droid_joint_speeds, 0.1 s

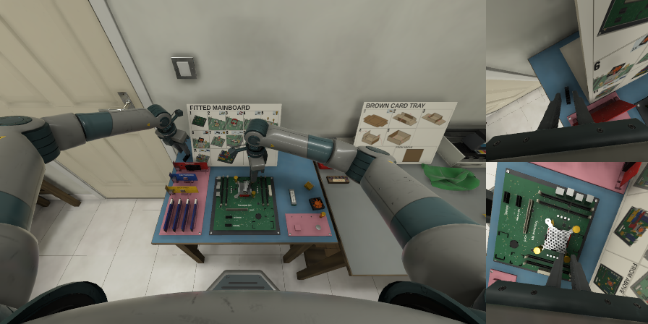R joints 59 21 -77 99 -118 95 156, 554 -44 74, 0 0 -100, 99 15 0, 17. L joints 78 41 -102 80 -102 57 -156, 717 295 57, 20 -7 -98, -35 -94 0, 29. Torso joints 805. Base. Head 0 52. Camera 132 1 722, 61 0 -79, 0 -100 0

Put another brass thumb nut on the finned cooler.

[0.00, 0.00, 0.00, 0.00, 0.00, 0.00, 0.00, 0.92, 0.00, 0.00, 0.00, 0.00, 0.00, 0.00, 0.00, 0.77, 0.000, 0.000, 0.000, 0.00, 0.00, 0.00]
